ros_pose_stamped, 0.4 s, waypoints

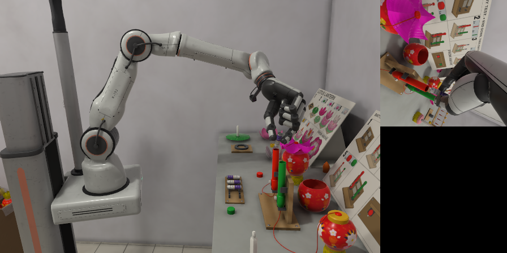R 620 -245 1024, -48 -63 -61, 86 -46 -20, 0, tips 22 51 177, 22 82 179, 9 63 94, -14 60 83, -31 58 76. Camera 247 -995 1285, 14 96 -26, 99 -15 -5
pose: {position: {x: 0.6203, y: -0.2445, z: 1.0244}, orientation: {x: 0.745, y: 0.499, z: -0.419, w: 0.145}}
gripper: {position: 0.0002}
thumb: {thumb_x: 0.0218, thumb_y: 0.0507, thumb_z: 0.1768}
index: {index_x: 0.0224, index_y: 0.0816, index_z: 0.1787}
middle: {middle_x: 0.0091, middle_y: 0.0626, middle_z: 0.0938}
ring: {ring_x: -0.0141, ring_y: 0.0595, ring_z: 0.0835}
little: {little_x: -0.0306, little_y: 0.0576, little_z: 0.0758}

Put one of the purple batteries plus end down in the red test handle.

pose: {position: {x: 0.6185, y: -0.2414, z: 1.0202}, orientation: {x: 0.743, y: 0.499, z: -0.421, w: 0.150}}
gripper: {position: 0.0000}
thumb: {thumb_x: 0.0228, thumb_y: 0.0568, thumb_z: 0.1750}
index: {index_x: 0.0231, index_y: 0.0759, index_z: 0.1769}
middle: {middle_x: 0.0090, middle_y: 0.0628, middle_z: 0.0936}
ring: {ring_x: -0.0142, ring_y: 0.0595, ring_z: 0.0834}
little: {little_x: -0.0302, little_y: 0.0578, little_z: 0.0759}
